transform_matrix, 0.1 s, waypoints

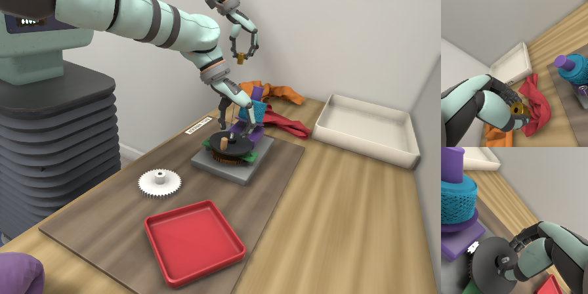R 594 68 864, 0 0 -100, 100 4 0, 37, tips 13 14 105, 18 63 106, 4 64 105. L 492 301 972, 0 0 -100, -90 -43 0, 21, tips 13 -21 105, 18 -54 105, 4 -55 105. Base. Camera 791 -440 1141, -34 78 -52, 88 46 11
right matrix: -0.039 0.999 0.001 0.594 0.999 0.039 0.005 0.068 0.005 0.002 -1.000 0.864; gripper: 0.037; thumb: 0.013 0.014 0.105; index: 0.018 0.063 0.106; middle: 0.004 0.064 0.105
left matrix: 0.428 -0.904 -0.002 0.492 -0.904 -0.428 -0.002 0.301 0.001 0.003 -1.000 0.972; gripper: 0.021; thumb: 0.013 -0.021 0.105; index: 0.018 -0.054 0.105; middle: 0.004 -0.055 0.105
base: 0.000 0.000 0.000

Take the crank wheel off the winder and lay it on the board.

right matrix: -0.032 0.999 -0.003 0.593 0.999 0.032 -0.001 0.069 -0.001 -0.003 -1.000 0.854; gripper: 0.030; thumb: 0.013 0.017 0.105; index: 0.018 0.059 0.106; middle: 0.004 0.060 0.105
left matrix: 0.431 -0.902 0.001 0.492 -0.902 -0.431 -0.001 0.301 0.001 -0.001 -1.000 0.972; gripper: 0.007; thumb: 0.013 -0.036 0.101; index: 0.017 -0.045 0.102; middle: 0.003 -0.050 0.104
